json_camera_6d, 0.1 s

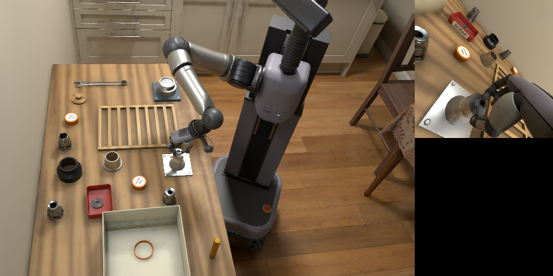R -102 50 1390, -12 64 76, -99 -11 -7, 6, tips 14 25 90, 15 50 92, 6 37 53, -8 34 48. Base. Camera 1164, 13 -65 -75
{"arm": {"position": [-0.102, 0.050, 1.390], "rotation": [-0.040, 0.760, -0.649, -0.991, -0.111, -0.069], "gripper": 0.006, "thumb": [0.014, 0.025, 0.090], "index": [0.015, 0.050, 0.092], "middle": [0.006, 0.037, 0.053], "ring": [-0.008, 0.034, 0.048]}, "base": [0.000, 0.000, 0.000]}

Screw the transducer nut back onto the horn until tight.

{"arm": {"position": [-0.101, 0.051, 1.391], "rotation": [-0.604, 0.554, -0.573, -0.786, -0.532, 0.314], "gripper": 0.000, "thumb": [0.015, 0.030, 0.088], "index": [0.016, 0.043, 0.088], "middle": [0.006, 0.037, 0.053], "ring": [-0.009, 0.035, 0.048]}, "base": [0.000, 0.000, 0.000]}
